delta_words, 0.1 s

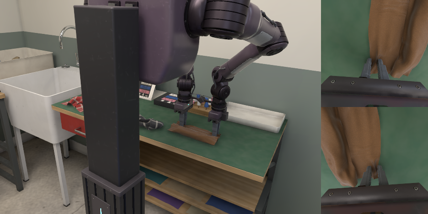R 272 571 1085, 0 100 1, 55 -1 83, 15. L 126 571 1182, 1 100 0, -55 1 -84, 16. Base. Camera 1404, 1 38 92, 100 -2 0

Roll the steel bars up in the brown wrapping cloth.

R left 2 down 3 near 3 tipaway 0 close 4 L left 2 down 3 near 3 tipaway 0 close 4 B500500500
